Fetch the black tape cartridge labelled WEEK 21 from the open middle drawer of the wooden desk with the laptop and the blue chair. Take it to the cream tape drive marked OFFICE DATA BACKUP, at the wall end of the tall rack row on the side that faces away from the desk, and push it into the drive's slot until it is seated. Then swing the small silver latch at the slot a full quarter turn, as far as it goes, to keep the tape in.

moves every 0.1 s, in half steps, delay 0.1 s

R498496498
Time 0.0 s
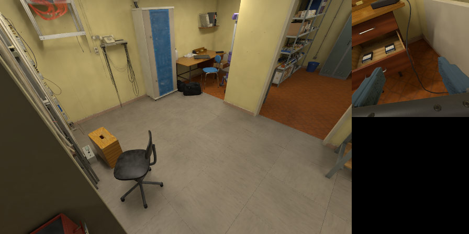C536 R920768999453532582588509547094e949691999

R485496504498498498500
R465498510496496496500
R442498518495494493500
R425498524491494491500
R412500528489492489500
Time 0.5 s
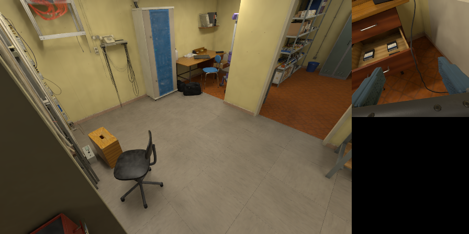C536 R911768999452536580587507549094e946689999

R404500529489490489500
R404498531489490489500
R406498530489490489500
R404500529487490488500
R406500530487490488500
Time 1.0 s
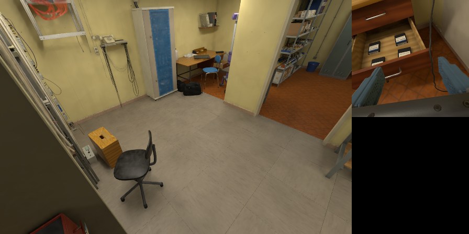C536 R886769999450549571583504556094e936685999

R404498531489490489500e451492545
R406500530489490487500e450494551
R412500526489490489500e448496548
R419498525489492491500e447496540
R425500524491494489500e449498544
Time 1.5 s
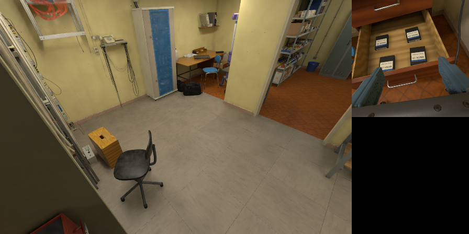C536 R862770999450561561578501562094e922684999

R425498524491492489500e449490561
R423498523491492491500e446480584
R423498523491492491500e438472602
R425500520491492491500
R438500517493494491500
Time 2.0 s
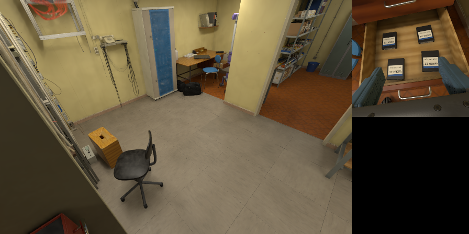C536 R841770999452571552573501568094e907680999

R454500515495496493500
R471498507496498496500
R488496503
hold
hold
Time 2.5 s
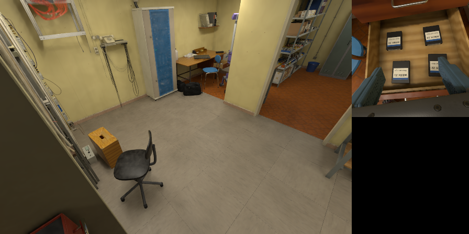C536 R832770999453574548572500570094e894675999

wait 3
R500496498
hold
R500496498
hold
hold
R490514499496502496500
R478534498491504491500
R466554498487506488500
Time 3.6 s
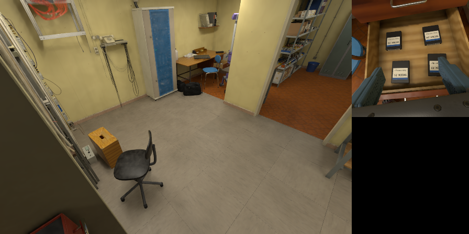C536 R831772999455576547572500569094e889675999

R460566497483506486500
R454576495482508484500e383528555
R454580497482508482500
R456578499482508482500
R454576497480508482500
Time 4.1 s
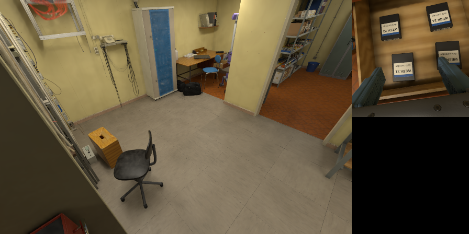C536 R820792999468587537576501564094e859683999

R460570497482508484500
R464560500486506484500
R472548497487506488500
R480534500493504491500
R490518497496502496500
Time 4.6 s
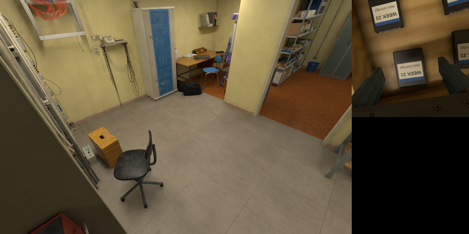C536 R811808999480595525580500560094e832689999

R498504498498502498500
hold
hold
R502498498
hold
R502504498500500500497e493508495
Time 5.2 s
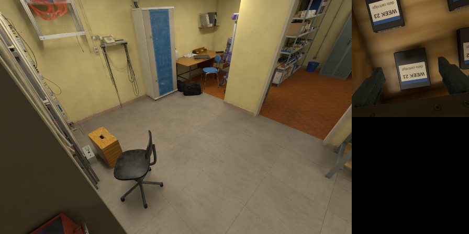C536 R809810999483596524581500559094e827691999

R502522496e483524494
R503538494500500498500
R501544492498500498500
R501542490
R503538492
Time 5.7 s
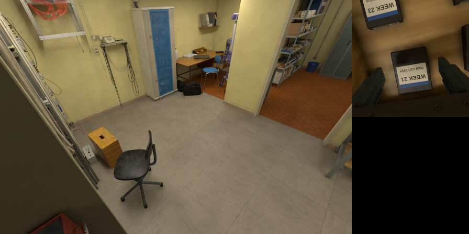C536 R809818999484596523581500559094e822698999

R500530498
R500526500500500500500
R502524498
R500522498
R500516498
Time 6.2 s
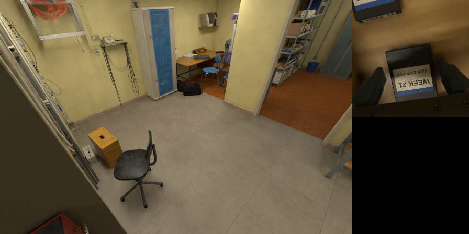C536 R809827999484596522581500559091e818707999

hold
hold
hold
hold
R502498498500500500460
R502498498500500500460
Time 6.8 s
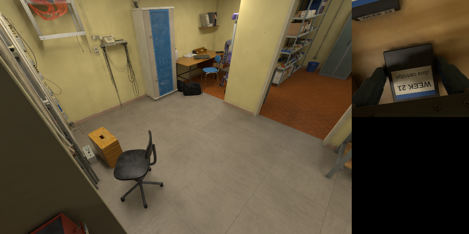C536 R809830999484596522581500559091e817710999

R502496498500500500460
R500496500500500500460
R500496500500500500490
R500496498500500500490
R498492504502500502490
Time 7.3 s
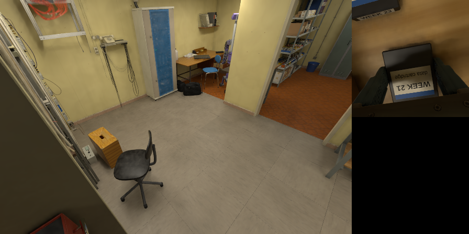C536 R809830999484596522581500559079e817710999

R488486515
R479484524500498500500
R475490527500496500500
R477498528500494500500
R481506524500494500500
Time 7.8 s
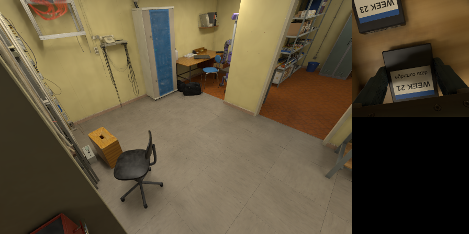C536 R805828999483596522580500560079e815708999

R486508515500494500500
R493502505
hold
hold
hold
hold
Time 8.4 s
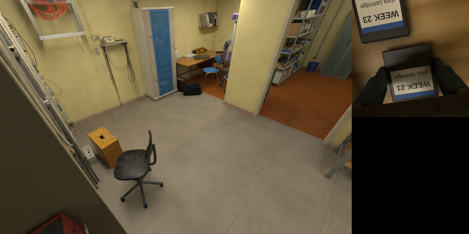C536 R802830999483596521578500563079e813710999

R500498498500500500512
hold
hold
R502498498
R502498496
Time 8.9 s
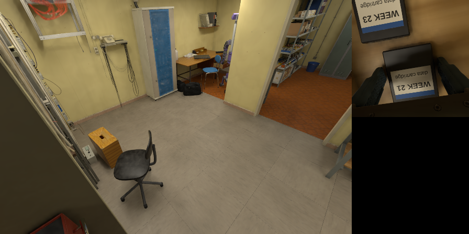C536 R802830999483596521578500563091e813710999

R510496487
R519496476
R526496469
R528498467
R525498473
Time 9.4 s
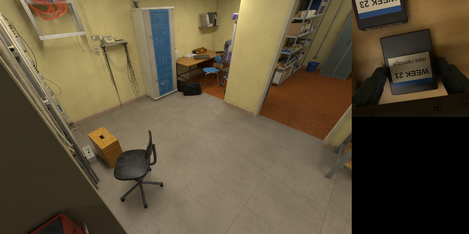C536 R807830999483596521578500563091e816710999

R519496478
R512496485
hold
hold
hold
R500498498500500500460
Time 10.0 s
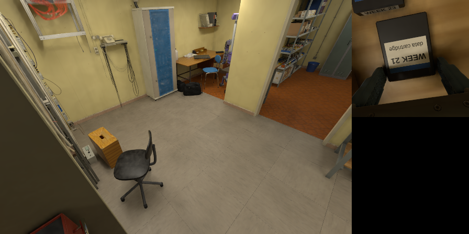C536 R809830999483596521578500563091e818710999

R500498500500500500460
R500496500500500500460
R502496498500500502460
R500496498502500502490
R500496498502500500490
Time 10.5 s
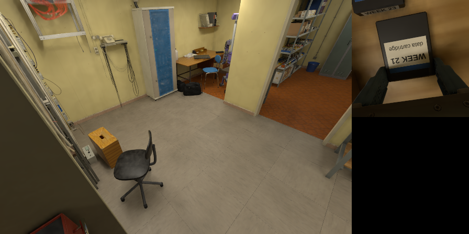C536 R809830999483596521578500563079e818710999

R500486500500500500490
R502464502
R502440504
R500420504
R499418506
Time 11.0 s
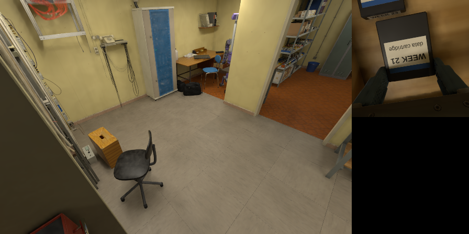C536 R809823999482596521578500563079e821703999

R499430506
R502442504502500498500e527452477
R502446504e527458475
R500462500e520470484
R500478502500500502500e512486497
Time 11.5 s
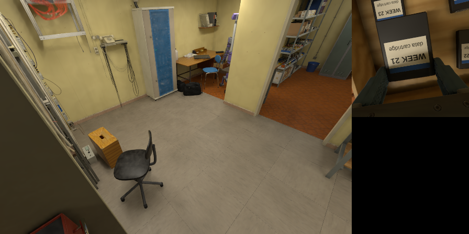C536 R809806999483596522578499563079e830687999

R504488500500500502500e510494503
R504488500e510494503
R502488498e508494503
R500488500e506494505
R490482513502500502500e496488522
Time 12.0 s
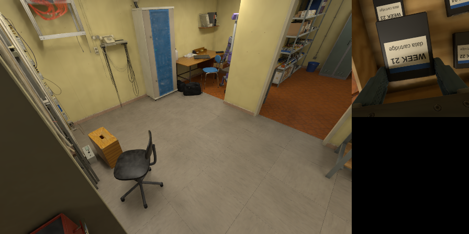C536 R809803999482596522578500563079e832684999

R484478520504500502500e484484538
R486480515504500502500e481484540
R498482504e486484535
R510488487500500502500e489490527
R521494478498500500500e494492515
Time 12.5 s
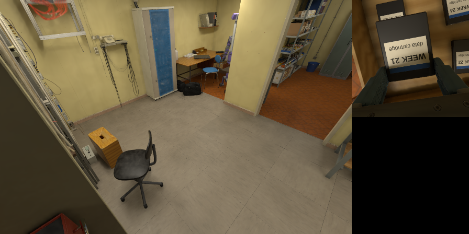C536 R806799999481595524578499563079e829681999

R516494482e495496507
R507490493e500496502
R502488502e500492502
R500486502e498492502
R502488500e498494502
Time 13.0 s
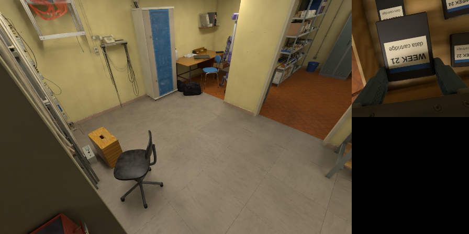C536 R809798999482596523578500563079e828679999

R502488500502500502500e500494502
R502488502
R502488502
R502488500
R502490500
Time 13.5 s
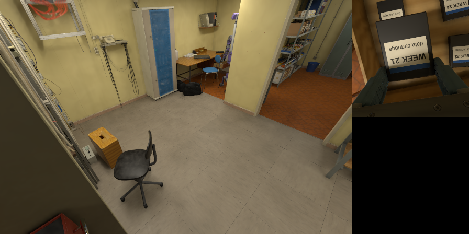C536 R809795999481595524578500563079e828676999

R502490500
R504476504502502502500
R509440513506502505500
R514408522507502505500
R517392524507502507500
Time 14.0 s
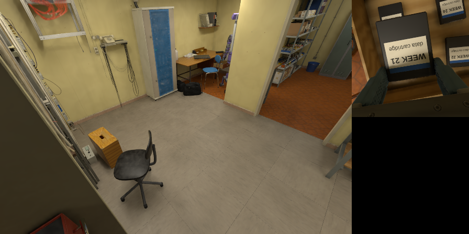C536 R810789999480595526579500562079e830670999

R517392524507502507500
R517392530509502507500
R517392528509504507500
R519394524507506507500e499410470
R521394525507508507500e500410468
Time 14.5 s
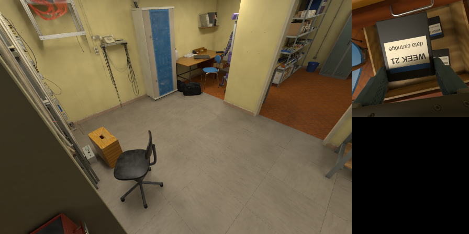C536 R815761999476591534580499560079e841645999

R531394526507516505500
R539396527509524505500
R544410523508530503500e499430460
R548420520506534501500e474438461
R548424518506536499500e468446462
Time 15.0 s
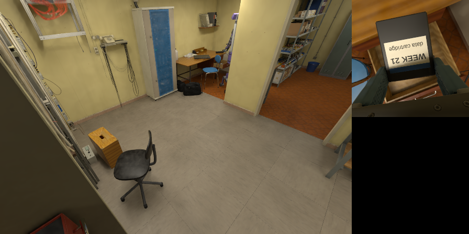C536 R825732999480587545591499542079e841619999

R549430516506538501500e470452462
R547430515508538501500
R549430514506538499500
R549430514506538499500e478460467
R549430514506536501500e479462469
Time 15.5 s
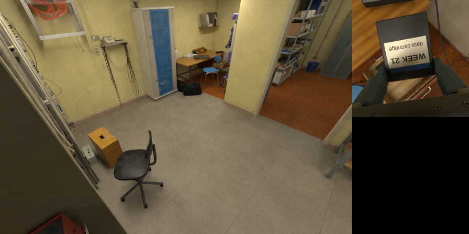C536 R836716999495584554599498513079e837609999

R549430514506536501500e485466474
R551430514506538499500
R549428516508538499500
R547430513508536499500
R545436513506534499500
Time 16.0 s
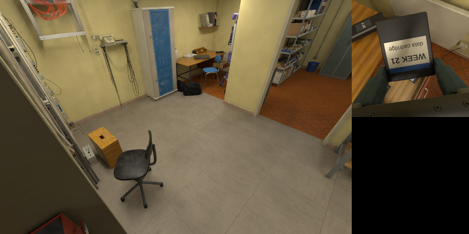C536 R849697999514581557598499478079e835599999

R539444510504530498500
R531456508504524498500
R520468504504516500500
R510484501502508500500
hold
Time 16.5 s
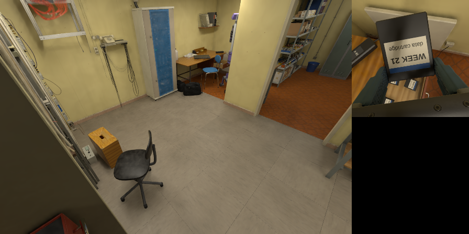C536 R859684999527579555590500455079e837593999

hold
hold
B501498502
B503490511
B507478526
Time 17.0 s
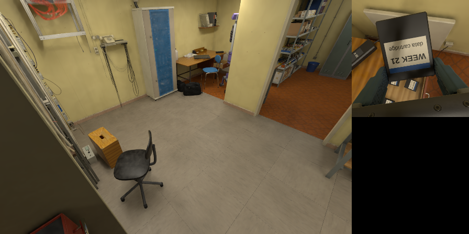C536 R859684999528579555589500455079e837593999

B512464541
B516452554
B519445562
B520443565
B520446564
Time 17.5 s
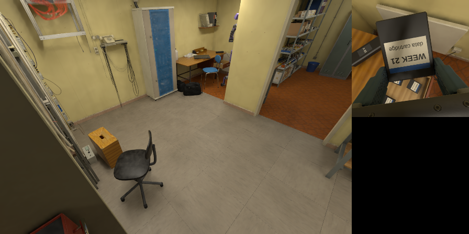C536 R854684999519579559595500469079e847593999

B518452558
B515460548
B510472534
B505485518
B501497507
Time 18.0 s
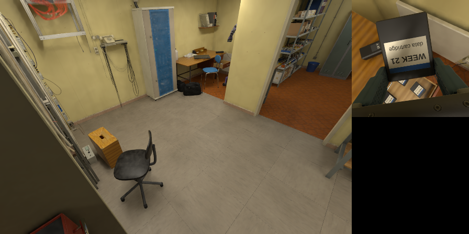C536 R847684999506579561599501489079e852593999

B500502506
B500503512
B500503521
B500503528
B500505535
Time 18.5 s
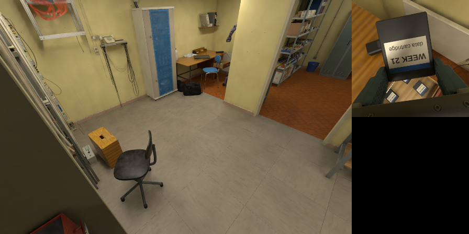C536 R839684999504579562600500493079e848593999

B500507541
B500508548
B499509554
B499511559
B500512564
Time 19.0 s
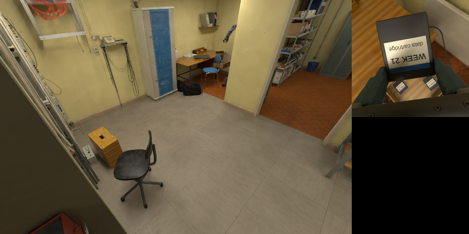C536 R814684999494579561600500509079e836593999

B500512568
B499512572
B499513576
B500514579
B500514582
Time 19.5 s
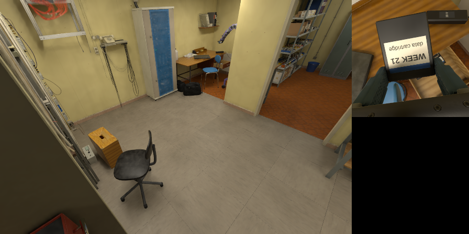C536 R777684999479579558594500535079e818593999

B499514584
B499515585
B499515585
B499515585
B499514585
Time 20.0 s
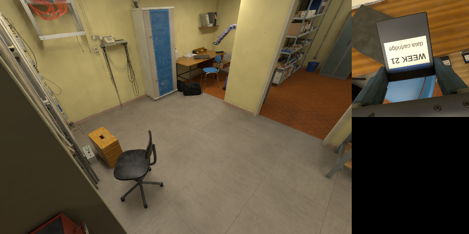C536 R743684999462579548579500562079e803593999

B499514584
B499514582
B499514580
B500514577
B500513574
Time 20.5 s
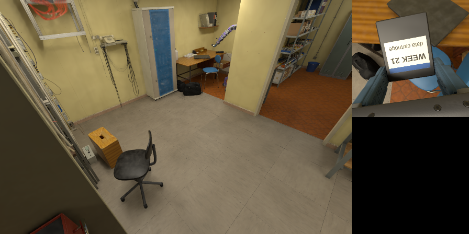C536 R724684999449579534556500583079e798593999

B499512570
B499511566
B500510560
B500509555
B500509549
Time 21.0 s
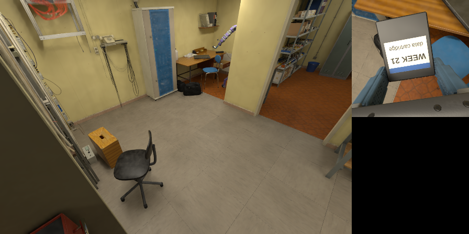C536 R721684999442579520533500594079e800593999

B500508544
B500506537
B499505530
B500504524
B500503517
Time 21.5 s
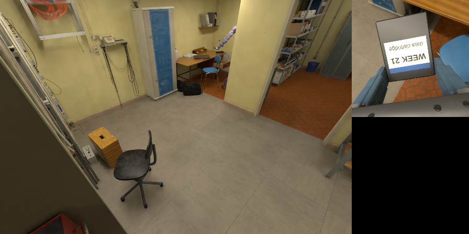C536 R725684999439579511518500598079e805593999

B500502509
hold
hold
hold
hold
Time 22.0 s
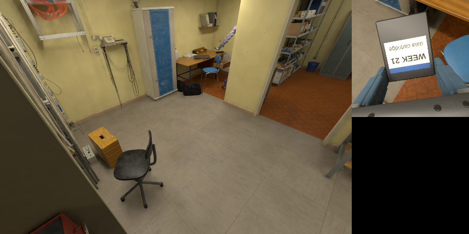C536 R726684999439579509514500599079e806593999

hold
hold
B503500501
B506500502
B510500503
B514500504
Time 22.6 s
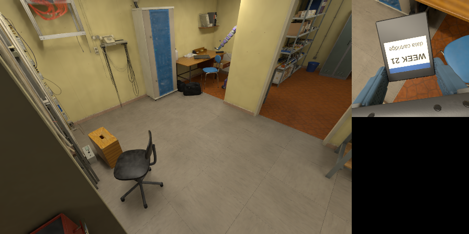C536 R725684999439579509514500599079e805593999

B518500505
B521500506
B525500507
B529501508
B532501509
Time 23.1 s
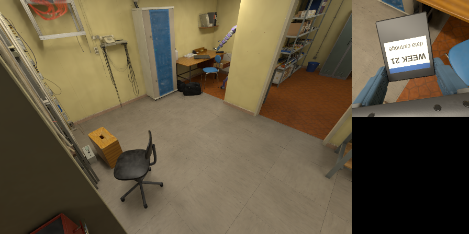C536 R717684999439579507512500599079e796593999

B535501510
B539500511
B542500511
B545501512
B548501514
